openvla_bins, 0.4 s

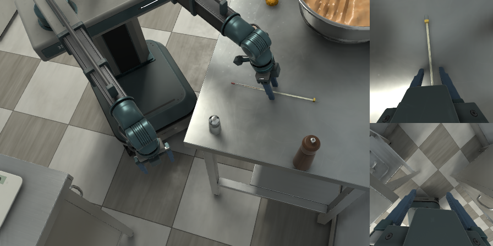R -84 133 1164, 12 43 89, -91 42 -8, 80. L 294 -109 1216, 39 48 79, -31 87 -37, 40. Camera 1093, -12 -43 -90

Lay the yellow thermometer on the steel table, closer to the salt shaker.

128 128 128 128 128 128 255 128 128 128 128 128 128 91
